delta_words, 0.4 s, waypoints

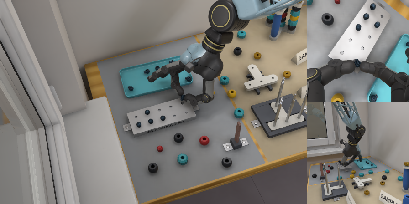R 20 893 723, -45 86 -23, -71 -19 68, 8, tips 0 -17 158, 30 104 172, 0 14 160, -30 103 173. Base. Camera 1715, -6 78 62, 100 8 0

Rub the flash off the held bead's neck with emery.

R right 15 up 15 near 17 tipnear 4 ccw 9 tipleft 3 close 8t500510494i500496501m500485491r500497501 B500500500
